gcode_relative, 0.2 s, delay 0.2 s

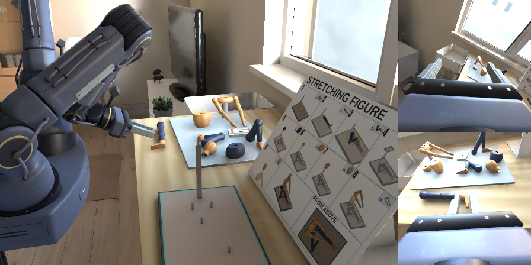R 357 125 61, 88 12 -45, 10 -99 -7, 22. L 230 434 204, 98 19 -9, 21 -92 32, 110. Base. Camera 317 -891 462, 18 91 -38, 98 -20 -2

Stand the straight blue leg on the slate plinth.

T1 G91 G1 X3.6 Y0.0 Z-12.3 A-0.2 B0.3 C-0.5 S22.0
